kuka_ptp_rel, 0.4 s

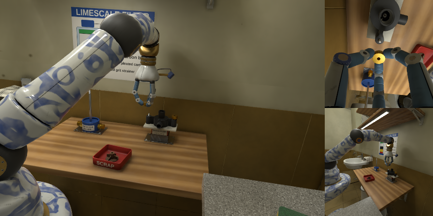R joints 59 48 59 67 -40 86 -157, 538 -271 155, -1 0 -100, -86 50 1, 18, tips 0 -17 146, 15 9 146, -15 8 146. Torso joints 454. Base. Camera -298 -274 414, 95 -7 -32, -5 -100 7

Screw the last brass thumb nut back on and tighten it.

PTP_REL {A1 1.37, A2 1.48, A3 1.21, A4 -0.10, A5 -1.59, A6 -0.25, A7 -10.83}
GRIP(3.4)
SET_thumb({thumb_x 0.0, thumb_y -2.5, thumb_z 2.0})
SET_index({index_x 3.7, index_y 1.1, index_z 2.9})
SET_middle({middle_x -3.0, middle_y 1.1, middle_z 3.0})
